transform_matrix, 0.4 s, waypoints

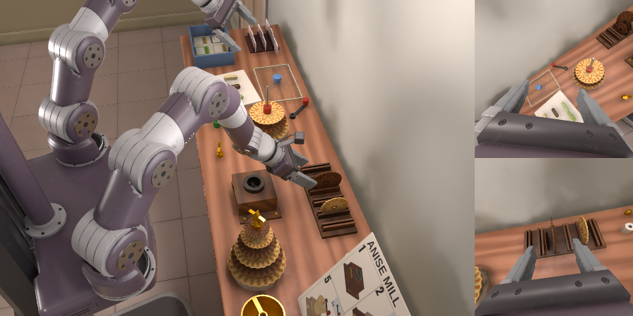R 583 -44 112, 68 -19 -70, -27 -96 0, 72. L 605 378 299, 58 -27 -77, -76 -52 -39, 94. Base. Camera 96 -701 1035, 27 63 -73, 90 -43 -3
right matrix: 0.678 -0.268 0.684 0.583 -0.186 -0.963 -0.193 -0.044 0.711 0.003 -0.703 0.112; gripper: 0.072
left matrix: 0.293 -0.757 0.584 0.605 -0.811 -0.520 -0.268 0.378 0.506 -0.395 -0.767 0.299; gripper: 0.094
base: 0.000 0.000 0.000

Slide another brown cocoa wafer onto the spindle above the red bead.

right matrix: 0.678 -0.268 0.684 0.584 -0.191 -0.963 -0.188 -0.045 0.710 -0.003 -0.705 0.110; gripper: 0.047
